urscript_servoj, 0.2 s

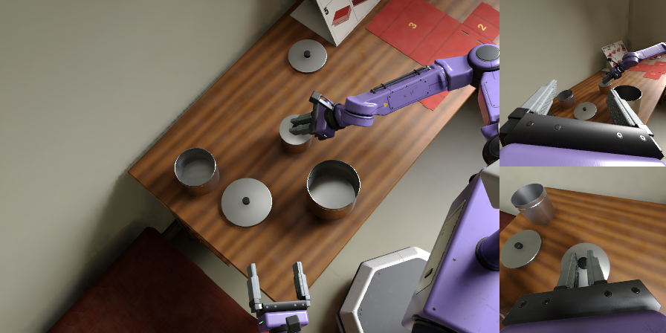R joints 53 66 114 119 24 55 31, 578 -210 94, 73 25 -64, 32 -95 0, 19. L joints 134 115 53 142 -39 -35 119, 422 208 318, 59 -80 -7, -76 -52 -39, 94. Torso joints 672. Camera 286 391 1495, 23 -29 -93, -88 -47 -7
servoj([0.9226, 1.1506, 1.9819, 2.0769, 0.4173, 0.9579, 0.5474]) # right
rq_move(203) # right
servoj([2.3420, 2.0138, 0.9269, 2.4774, -0.6852, -0.6078, 2.0788]) # left
rq_move(0) # left
set_torso([0.672])

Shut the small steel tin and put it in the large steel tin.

servoj([0.9043, 1.1454, 1.9718, 2.0676, 0.3927, 0.9358, 0.5680]) # right
rq_move(255) # right
